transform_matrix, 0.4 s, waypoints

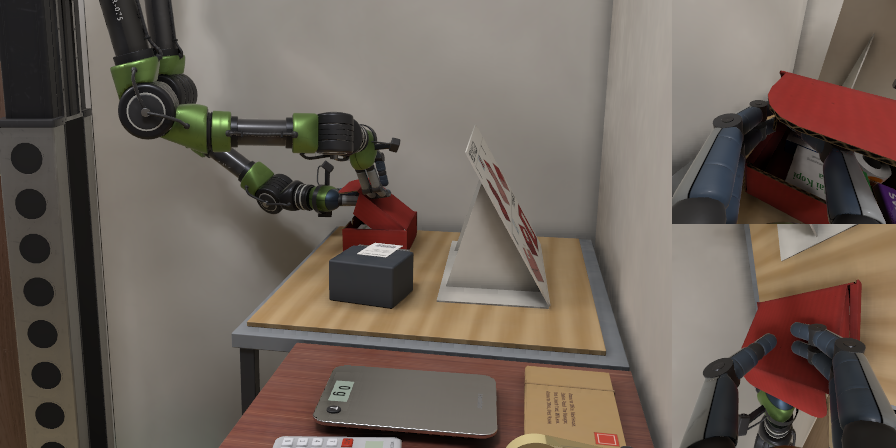R 592 -13 149, 39 49 -78, -18 -79 -59, 15, tips 0 -17 146, 12 16 146, -12 15 146. L 583 104 96, 99 13 -5, 13 -99 8, 0, tips 0 7 145, 12 -9 147, -12 -9 147. Base. Camera 510 -1699 468, -1 97 -23, 100 1 0
right matrix: 0.903 -0.178 0.391 0.592 -0.369 -0.787 0.494 -0.013 0.219 -0.591 -0.777 0.149; gripper: 0.015; thumb: 0.000 -0.017 0.146; index: 0.012 0.016 0.146; middle: -0.012 0.015 0.146
left matrix: 0.036 0.134 0.990 0.583 0.086 -0.988 0.130 0.104 0.996 0.080 -0.047 0.096; gripper: 0.000; thumb: 0.000 0.007 0.145; index: 0.012 -0.009 0.147; middle: -0.012 -0.009 0.147
base: 0.000 0.000 0.000

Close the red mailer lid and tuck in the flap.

right matrix: 0.903 -0.179 0.391 0.592 -0.370 -0.786 0.495 -0.013 0.219 -0.592 -0.776 0.148; gripper: 0.016; index: 0.012 0.016 0.147; middle: -0.012 0.016 0.147
left matrix: 0.030 0.135 0.990 0.584 0.086 -0.988 0.132 0.104 0.996 0.081 -0.041 0.096; gripper: 0.011; thumb: 0.000 0.016 0.145; index: 0.012 -0.017 0.146; middle: -0.012 -0.016 0.146
